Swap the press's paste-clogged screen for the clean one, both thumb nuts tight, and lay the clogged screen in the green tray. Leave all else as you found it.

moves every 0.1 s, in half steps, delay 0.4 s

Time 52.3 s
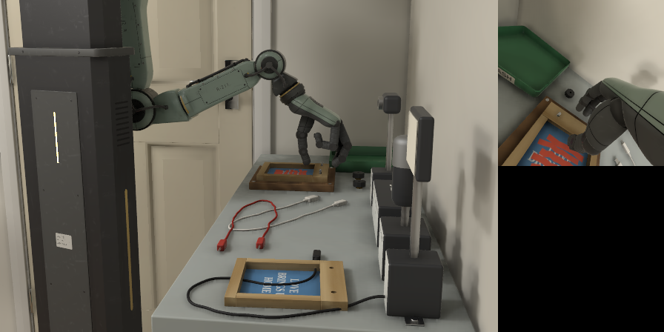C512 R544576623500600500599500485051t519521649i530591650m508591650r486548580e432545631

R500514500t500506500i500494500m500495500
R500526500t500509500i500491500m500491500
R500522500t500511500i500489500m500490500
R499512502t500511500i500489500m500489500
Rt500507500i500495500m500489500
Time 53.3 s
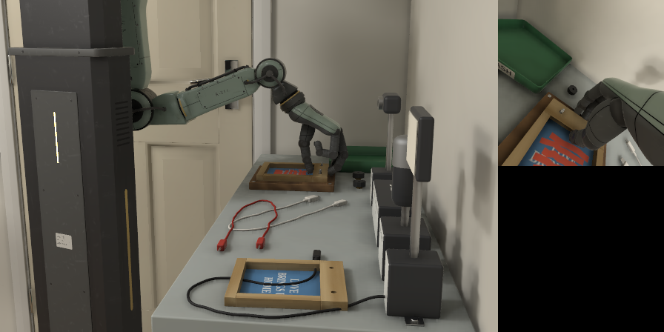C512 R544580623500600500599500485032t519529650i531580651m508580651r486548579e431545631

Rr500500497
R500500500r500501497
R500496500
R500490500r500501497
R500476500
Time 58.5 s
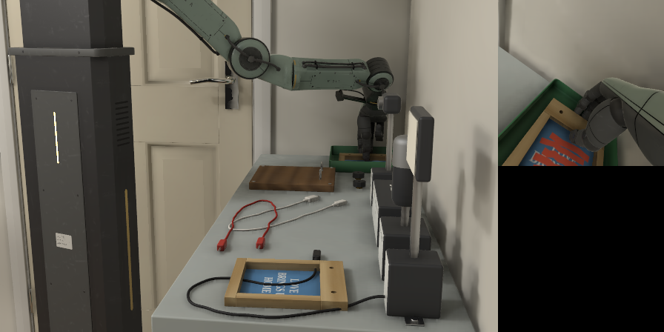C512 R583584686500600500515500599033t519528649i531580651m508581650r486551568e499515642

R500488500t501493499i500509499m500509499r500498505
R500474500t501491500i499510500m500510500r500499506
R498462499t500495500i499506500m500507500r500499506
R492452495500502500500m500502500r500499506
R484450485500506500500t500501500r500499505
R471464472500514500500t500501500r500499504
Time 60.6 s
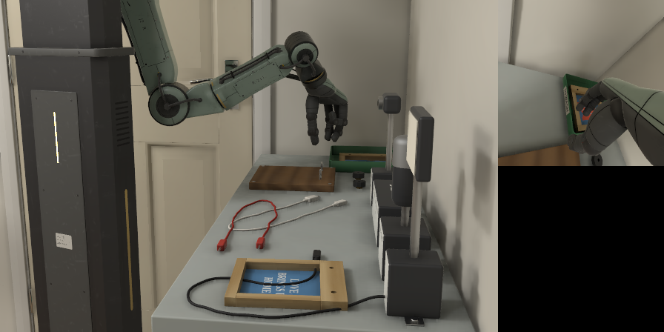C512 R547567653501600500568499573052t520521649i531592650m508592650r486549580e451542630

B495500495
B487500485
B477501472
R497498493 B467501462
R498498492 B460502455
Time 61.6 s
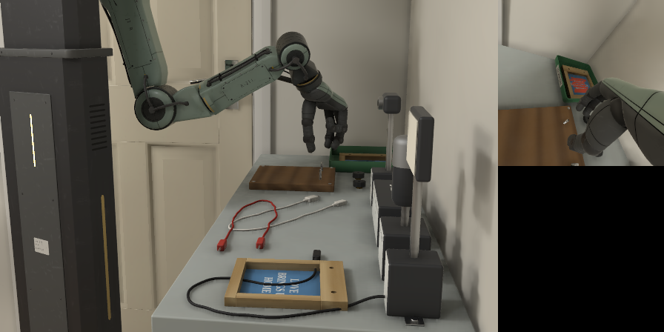C512 R543567619500600500578500563052t520521649i531592650m508592650r486549580e443542608

B457502451
B463502457
B472501467
B481501479
R503502505 B491500490
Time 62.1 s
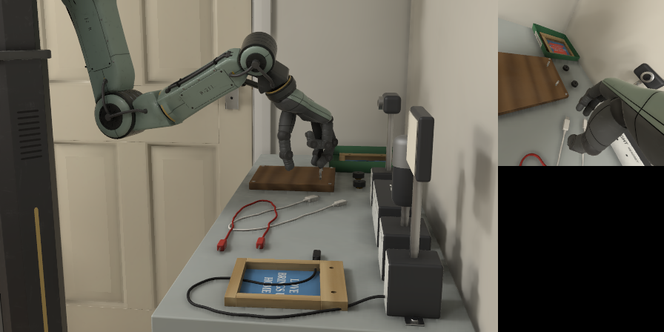C512 R526566569500600500590500544052t520521649i531592650m508592650r486549580e426542581

R505502507
hold
hold
hold
R501500474500504500500 B500500500
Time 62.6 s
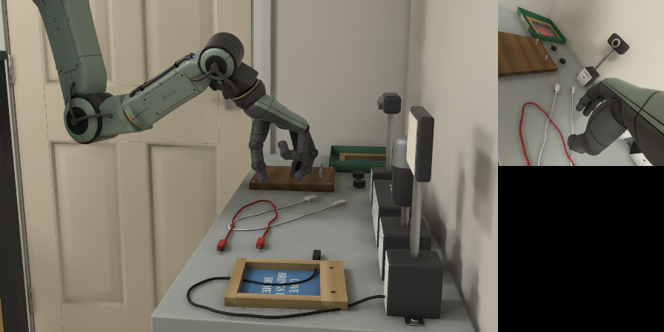C512 R516566550500600500594500535052t520521649i531592650m508592650r486549580e419542573

R508504451500508500500
R513506429500510500500
R515506413500512500500
R516504403500514500500
R516504401500516500500
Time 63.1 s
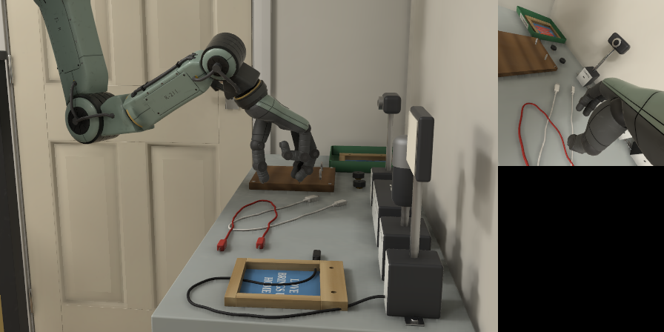C512 R517567547500600500594500533052t520521649i531592650m508592650r486549580e421541571

R516506403498516500500
R516506403498514500500
R516506403498514500500
R516506401498516500500
R514506401498516500500
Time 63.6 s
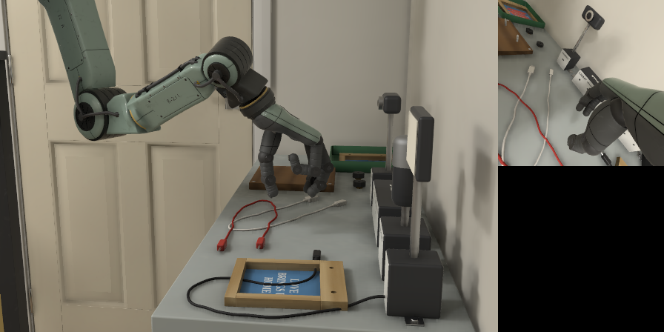C512 R521569522500600501598500521052t520521649i531592650m508592650r486549580e429537559

R516506401498514498500
R516506401498514498500
R516506401498516500500
R516506401498516500500
R516508407498514500500
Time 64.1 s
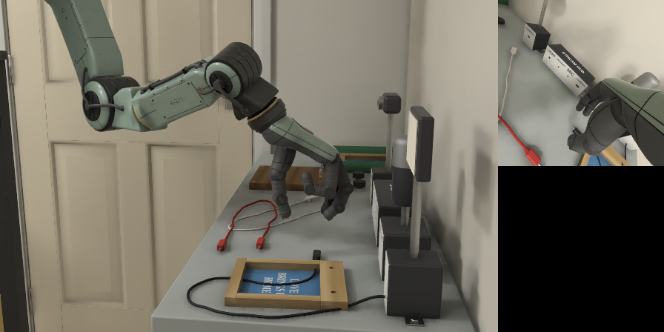C512 R526570494499600501600501507052t520521649i531592650m508592650r486549580e437529545

R513518427498512500500
R510528451496508498500
R505534476496504498500
R501534494
R502522502
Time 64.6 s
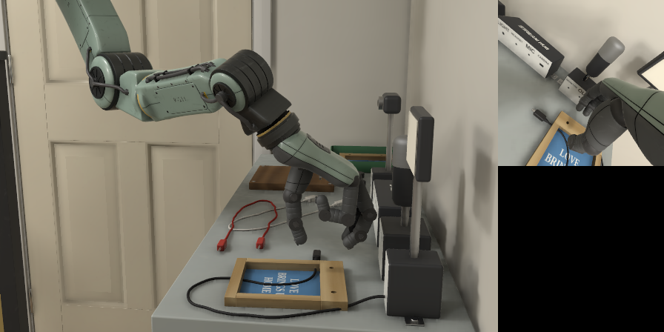C512 R530573468499600501600501493052t520521649i530592650m508592650r486549580e445516529

hold
hold
hold
R502514502t500503500i500495500m500496500
R502528502t500507500i500492500m500493500
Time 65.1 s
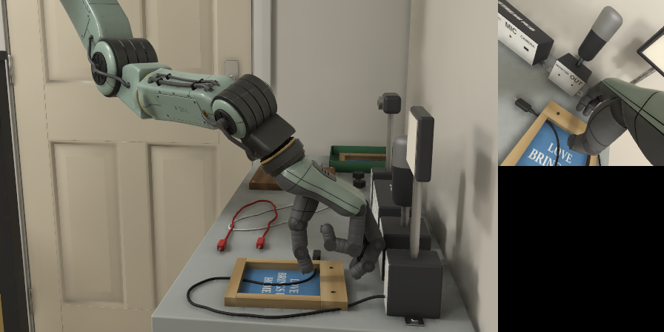C512 R531580463500600500600500491052t520521649i531592650m508592650r486549580e446513527

R502524502t500510500i500489500m500490500
R502512500t500511500i500489500m500489500
Rt500510500i500489500m500489500
Rt500499500i500497499m500499500
Rt501513496i499493497m499495497r500500498
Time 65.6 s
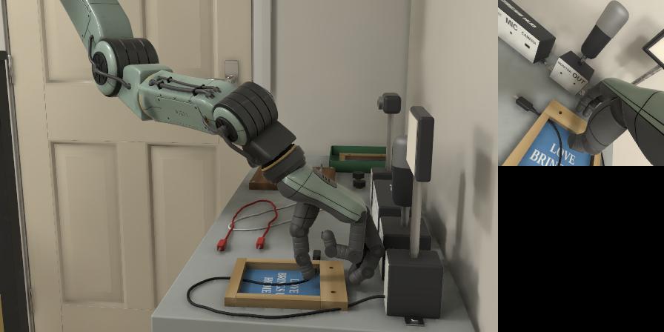C512 R531584463500600500600500491042t520525649i531586650m508587650r486549580e447513526

Rt503529491i498487495m499490494r500500496
Rt504539486i498482494m499484493
Rt504536487r500500496
Rt504537487i497480494m499483494r500500497
Rm499483493r500500497
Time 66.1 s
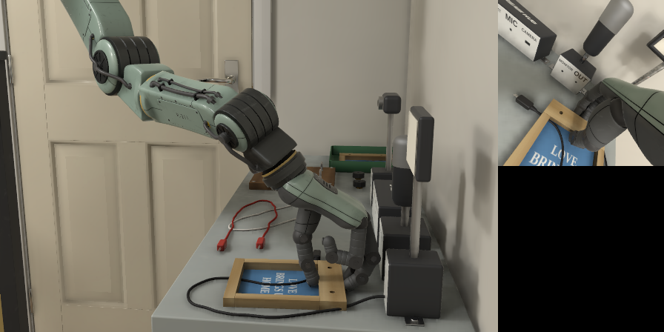C512 R531585463500600500600500491032t519529649i531579650m508580650r486549579e447513526

R500496500r500501497
R498488500
R500478500r500501497
R500470500
R500462500r500501497
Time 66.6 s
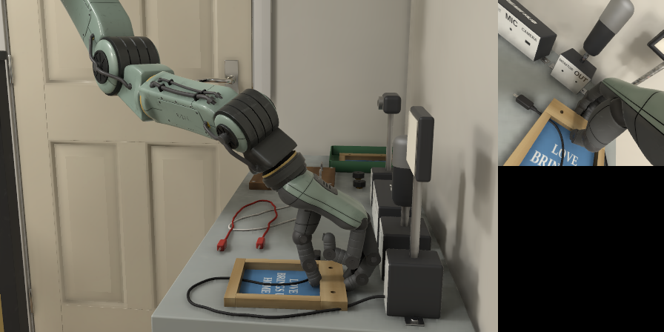C512 R531585463500600500600500491030t519531648i530579650m508580649r487549573e447513526

R500460500
R500464500
R500472500r500501499
R500486502
hold
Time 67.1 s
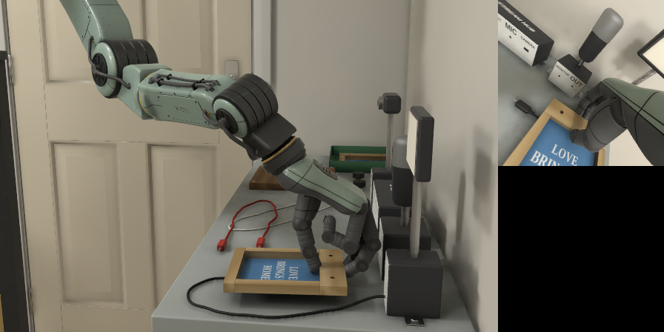C512 R531578463501600500600499491030t519531648i530579650m508579649r486550569e446514527

hold
hold
R499498524
R499496552
R500498581
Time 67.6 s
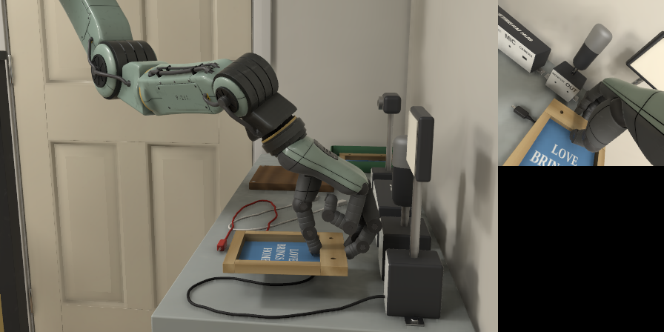C512 R531573463501600500600499491030t519531648i530579650m508579649r486552568e446514527

R500498597
R499498603502502502500
R501498603
R503498603
R501498605
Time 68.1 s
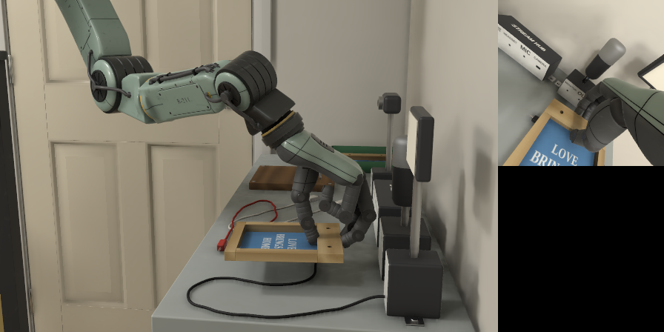C512 R531572479501600500600499491030t519531648i530579650m508579649r486552568e441525539

R501498607502500500500
R501498605
R503498603500502500500
R505498603
R505498605502500500500
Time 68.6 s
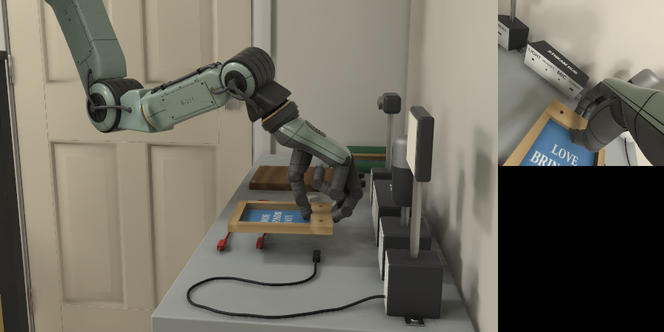C512 R532572509500600500599500489030t519531648i530579650m508579649r486552568e434535557

R505500603
R507500604502500500500
R509500604
R511500604
R511502604502502500500
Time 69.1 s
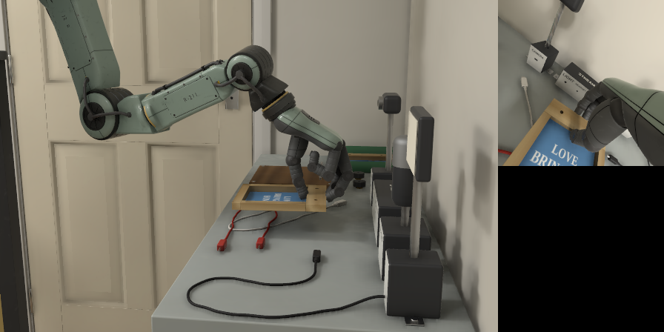C512 R533571538501600500599499488030t519531648i530579650m508579649r486552568e427540571

R513500602
R513502602
R515502603
R515502603
R515502603502502500500
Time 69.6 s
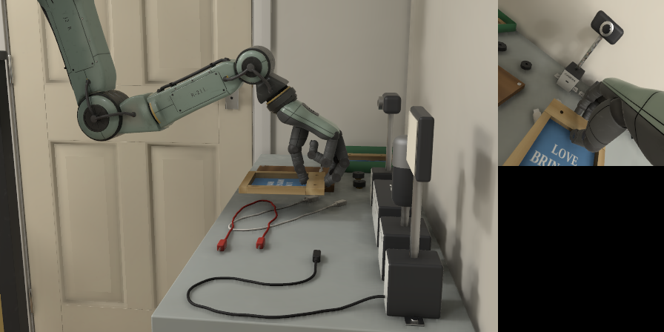C512 R536572567501600500599499487030t519531648i530579650m508579649r486552568e424541579

R517502603
R517500603
R515502603
R516502597
R516500585
